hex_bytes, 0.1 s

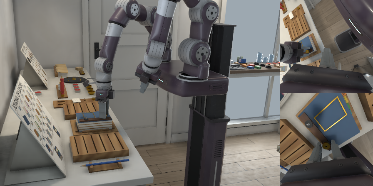R -148 482 1275, 0 100 0, 17 0 99, 33. L 24 354 1252, -19 85 49, 89 36 -28, 0. Base. Camera 1426, 1 28 96, 100 -3 0

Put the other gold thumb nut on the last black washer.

8008008007FD7FE566A77800800800800800800FF4800800800
